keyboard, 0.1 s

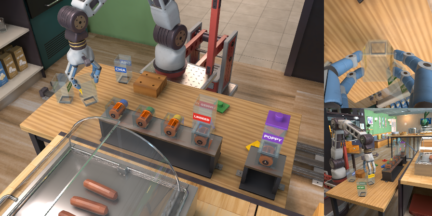R -304 727 1013, 0 100 0, -85 0 -53, 51, tips 18 -33 146, 18 34 146, -18 34 146, -18 -33 146. Base. Camera 865, -1 65 76, 100 1 0

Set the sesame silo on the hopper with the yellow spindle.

> d8 r19 s2 q1 x15
